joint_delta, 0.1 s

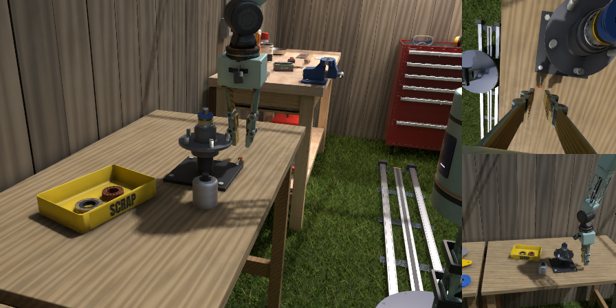R joints -14 45 115 -18 22 122, 704 121 71, 0 -12 -99, 100 -2 0, 28. Torso joints 229. Base. Camera 423 1234 460, 25 -90 -36, -96 -28 3

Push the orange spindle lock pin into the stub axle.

R499522500481479521500 B500500500
